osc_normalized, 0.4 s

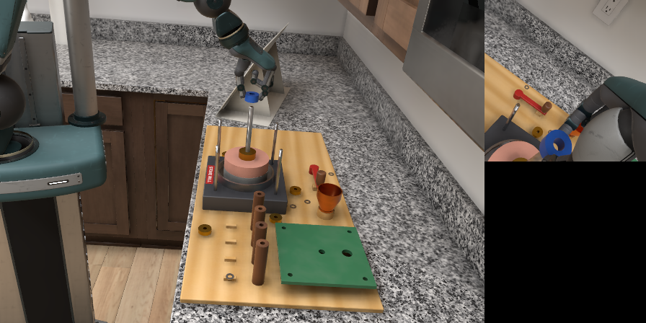R 100 536 1188, -16 -2 -99, 32 95 -7, 14, tips 15 26 124, 15 67 125, 7 45 62. Base. Camera 1015 179 1556, -82 31 -49, 31 95 8

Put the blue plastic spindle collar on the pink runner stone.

[0.003, 0.011, -0.088, 0.000, -0.004, 0.011, 1.00, 0.000, 0.000, 0.000, 0.000, 0.000, 0.000, 0.000, 0.000, 0.000, 0.000, 0.000, 0.000]
